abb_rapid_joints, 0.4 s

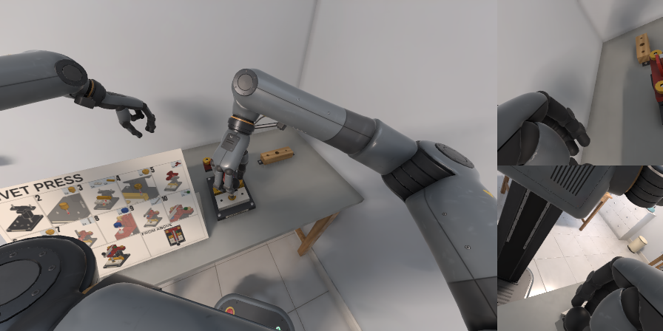R joints 83 23 -57 93 122 -94 -70, 390 124 982, 0 1 -100, -94 33 1, 33, tips 17 22 123, 26 71 125, 6 72 125, -13 40 66. L joints 71 124 -70 119 119 -49 -10, 482 451 1031, 0 0 -100, -94 33 0, 19, tips 17 -29 123, 25 -65 124, 6 -65 125, -13 -40 66. Torso joints 580. Base. Head 14 46. Camera 129 20 1335, 67 17 -72, 24 -97 0
T_ROB_R: MoveAbsJ [83.0,22.7,-56.9,92.6,121.8,-94.1,-70.4], vmax, fine, tool0;
T_ROB_R: g_MoveTo 33.3;
T_ROB_R: Set_thumb [16.8,21.8,123.5];
T_ROB_R: Set_index [25.8,71.4,124.6];
T_ROB_R: Set_middle [5.6,71.6,124.6];
T_ROB_R: Set_ring [-13.1,39.9,65.7];
T_ROB_L: MoveAbsJ [71.3,124.2,-70.1,118.5,118.7,-49.1,-10.5], vmax, fine, tool0;
T_ROB_L: g_MoveTo 19.5;
T_ROB_L: Set_thumb [16.7,-29.2,123.0];
T_ROB_L: Set_index [25.2,-65.3,124.3];
T_ROB_L: Set_middle [5.6,-65.1,124.6];
T_ROB_L: Set_ring [-13.1,-40.0,66.4];
Set_torso [579.6];
Set_base [0.0,0.0,0.0];
Set_head [13.8,46.1];

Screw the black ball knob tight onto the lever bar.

T_ROB_R: MoveAbsJ [82.5,24.8,-57.2,95.4,120.8,-90.6,-65.1], vmax, fine, tool0;
T_ROB_R: g_MoveTo 16.6;
T_ROB_R: Set_thumb [17.8,36.5,120.5];
T_ROB_R: Set_index [25.1,64.0,123.2];
T_ROB_R: Set_middle [5.6,64.1,123.0];
T_ROB_R: Set_ring [-13.1,40.1,64.8];
T_ROB_L: MoveAbsJ [71.3,124.2,-70.2,118.5,118.8,-49.0,-10.5], vmax, fine, tool0;
T_ROB_L: g_MoveTo 19.4;
T_ROB_L: Set_thumb [17.0,-29.7,123.1];
T_ROB_L: Set_index [25.1,-65.4,124.3];
T_ROB_L: Set_middle [5.6,-64.7,124.7];
T_ROB_L: Set_ring [-13.2,-40.3,66.1];
